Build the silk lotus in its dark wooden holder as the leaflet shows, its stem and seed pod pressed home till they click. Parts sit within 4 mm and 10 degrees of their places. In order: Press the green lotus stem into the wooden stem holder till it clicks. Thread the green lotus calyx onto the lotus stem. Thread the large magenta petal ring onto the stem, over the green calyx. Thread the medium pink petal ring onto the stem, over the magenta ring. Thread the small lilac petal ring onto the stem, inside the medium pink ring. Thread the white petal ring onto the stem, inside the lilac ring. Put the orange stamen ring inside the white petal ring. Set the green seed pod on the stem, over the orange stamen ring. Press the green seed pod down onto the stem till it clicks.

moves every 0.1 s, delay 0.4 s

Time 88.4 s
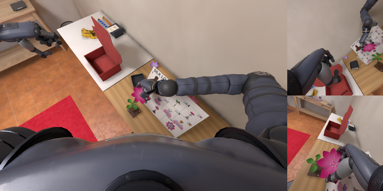C565 R492638316474596487452499588065t515492624i515600625m506543571r490540563l479539557e598583300 L410576335531594515419535452017t517475607i517431608m506456575r490460566l479461559e358547243 E500566

R492508495
R498508498
R500505499
hold
hold
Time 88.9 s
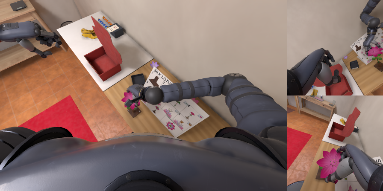C565 R479639309475596488452499588065t515492624i515600625m506543571r490540563l479539557e584590304 L411576335531594515419535452017t517475607i517431608m506456575r490460566l479461559e358547243 E500566

hold
hold
R501501500
R501502500
R500504499500500501500
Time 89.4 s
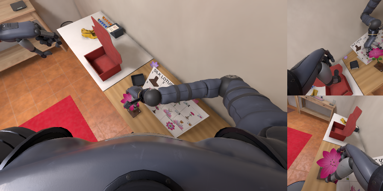C565 R478642308475596487452499588065t515492624i515600625m506543571r490540563l479539557e583592303 L410576335531594515419535452017t517475607i517431608m506456575r490460566l479461559e358547243 E500566

R500505499
R500506500
R500505500
R500503500
hold
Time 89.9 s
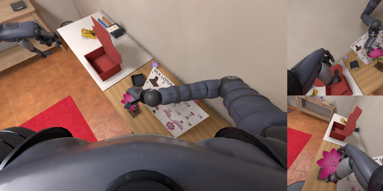C565 R478643308474596488452499588065t515492624i515600625m506543571r490540563l479539557e583592302 L410576335531594515419535452017t517475607i517431608m506456575r490460566l479461559e358547243 E500566

hold
hold
R500501500
R500503500
R500507500
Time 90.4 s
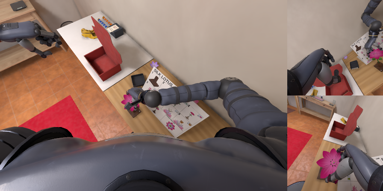C565 R478645308474596487452499588065t515492624i515600625m506543571r490540563l479539557e583593301 L410576335531594515419535452017t517475607i517431608m506456575r490460566l479461559e358547243 E500566

R500510500
R500512500
R500512500e499503498
R500512500e499502499
R500510500
R500508500
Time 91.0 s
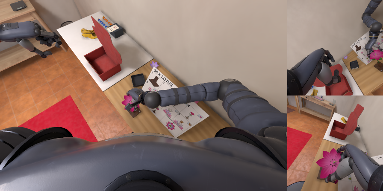C565 R478648308474596488452499588065t515492624i515600625m506543571r490540563l479539557e583595301 L410576335531594515419535452017t517475607i517431608m506456575r490460566l479461559e358547243 E500566

R500505500
hold
hold
Rt500503501i500498501m500500499l500500499
Rt500501500i500499500m500500499
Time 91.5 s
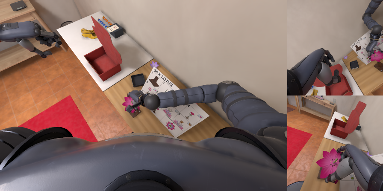C565 R478654308474596487452499588065t515492624i515600625m506543571r490540563l479539557e583596299 L410576335531594515419535452017t517475607i517431608m506456575r490460566l479461559e358547243 E500566

Rt500499500i500501500m500500501l500500501
Rt500498500i500502500m500500501l500500501
Rt500497500i500503500
Rt500497499i500503499
Rt500497499i500503499m500500501r500500502l501500501
Rt500499500m500500502
Rm500500502r500500502l500500501
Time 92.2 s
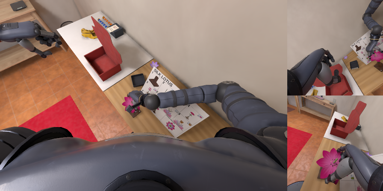C565 R478654308474596488452499588069t515489623i515603625m506543571r490540563l478539558e583596299 L410576335531594515419535452017t517475607i517431608m506456575r490460566l479461559e358547243 E500566

Rm500500502l500500501
Rt500501500r500500501
Ri500499500
R501499500
R501496500
R500492500
